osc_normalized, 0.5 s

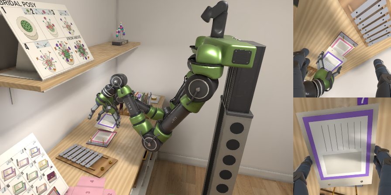R 617 -97 85, 12 -12 -99, -99 2 -12, 126, tips 0 -73 145, 12 73 147, -12 73 146. L 567 92 232, 13 -28 -95, 84 54 -4, 126, tips 0 79 144, 12 -77 144, -12 -78 145. Base. Camera 155 1094 760, 17 -92 -36, -98 -20 6

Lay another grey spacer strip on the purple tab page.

[0.065, 0.098, -0.073, 0.114, 0.144, 0.016, -0.79, 0.000, 0.000, 0.000, 0.000, 0.000, 0.000, 0.000, 0.002, -0.007, 0.020, 0.374, -0.523, 0.128, 0.137, 0.543, -1.00, 0.000, 0.000, 0.000, 0.000, 0.000, 0.000, 0.000, 0.000, 0.000, 0.000, 0.000, 0.000]
